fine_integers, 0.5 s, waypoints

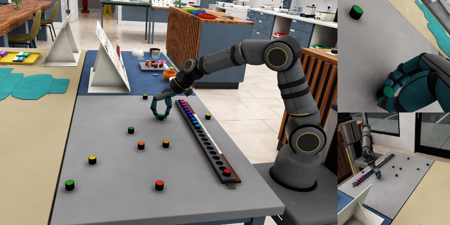R 436 -326 819, 0 0 -100, 94 -35 0, 16, tips 13 23 105, 20 51 106, 6 51 106. Base. Camera 700 678 1280, -26 -88 -40, -97 25 7
43552,-32568,81904,25804,17858,40,1558,1270,2295,10474,2019,5110,10578,561,5118,10576,0,0,0

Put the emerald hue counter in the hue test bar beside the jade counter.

42776,-31446,84844,25721,17977,36,0,1370,3595,10074,1931,4516,10381,472,4517,10349,-4,-2,-1
